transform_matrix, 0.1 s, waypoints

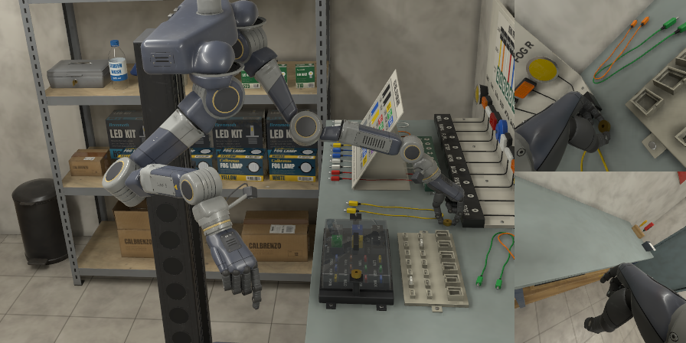R 176 -567 183, 0 0 -100, 67 -75 -1, 50, tips 15 2 124, 15 91 126, 6 43 74, -10 40 66, -21 39 59. L 663 65 5, 0 0 -100, -99 16 0, 10, tips 15 -28 125, 15 -62 126, 6 -44 74, -10 -40 66, -22 -39 59. Base. Camera 406 -1758 1035, -14 89 -43, 99 13 -5
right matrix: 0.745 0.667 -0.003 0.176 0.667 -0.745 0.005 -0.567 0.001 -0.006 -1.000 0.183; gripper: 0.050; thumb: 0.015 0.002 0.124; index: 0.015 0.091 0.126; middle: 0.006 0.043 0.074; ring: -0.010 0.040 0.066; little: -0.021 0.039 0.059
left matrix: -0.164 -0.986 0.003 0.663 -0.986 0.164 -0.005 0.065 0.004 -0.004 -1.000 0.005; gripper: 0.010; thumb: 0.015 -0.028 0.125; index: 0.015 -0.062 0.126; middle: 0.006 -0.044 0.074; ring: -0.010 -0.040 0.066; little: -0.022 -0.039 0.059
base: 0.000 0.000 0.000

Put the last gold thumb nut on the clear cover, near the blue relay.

right matrix: 0.753 0.659 -0.002 0.176 0.659 -0.753 -0.001 -0.566 -0.002 -0.001 -1.000 0.183; gripper: 0.051; thumb: 0.014 0.002 0.124; index: 0.015 0.090 0.126; ring: -0.010 0.041 0.065
left matrix: -0.177 -0.984 0.000 0.663 -0.984 0.177 -0.006 0.065 0.006 -0.001 -1.000 0.016; gripper: 0.000; thumb: 0.016 -0.039 0.121; index: 0.017 -0.050 0.122; middle: 0.007 -0.043 0.072; ring: -0.010 -0.040 0.063; little: -0.021 -0.039 0.056
